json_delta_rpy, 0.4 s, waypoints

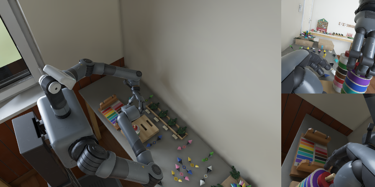R 379 107 197, 0 0 -100, 20 98 0, 43, tips 16 17 123, 26 76 124, 6 77 124, -15 77 121. L 456 159 158, -67 -42 -61, -41 90 -18, 78, tips 16 1 123, 28 -94 124, 6 -94 125, -17 -94 121. Camera 68 -662 1479, 29 55 -78, 88 -48 -1

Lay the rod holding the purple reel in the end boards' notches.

{"right": {"position": {"x": 0.4, "y": -0.4, "z": 0.0}, "rotation": {"roll": 0.0, "pitch": 0.0, "yaw": -0.1}, "thumb": {"thumb_x": 0.1, "thumb_y": -0.4, "thumb_z": 0.0}, "index": {"index_x": 0.0, "index_y": 0.6, "index_z": 0.0}, "middle": {"middle_x": 0.0, "middle_y": 0.7, "middle_z": 0.0}, "ring": {"ring_x": 0.0, "ring_y": -0.6, "ring_z": 0.0}}, "left": {"position": {"x": -52.0, "y": -28.2, "z": -26.5}, "rotation": {"roll": 5.9, "pitch": 11.4, "yaw": 20.8}, "thumb": {"thumb_x": 0.1, "thumb_y": -0.1, "thumb_z": 0.0}, "index": {"index_x": -0.4, "index_y": -0.2, "index_z": 0.0}, "middle": {"middle_x": 0.0, "middle_y": -0.1, "middle_z": -0.3}, "ring": {"ring_x": 0.2, "ring_y": -0.2, "ring_z": 0.0}}}
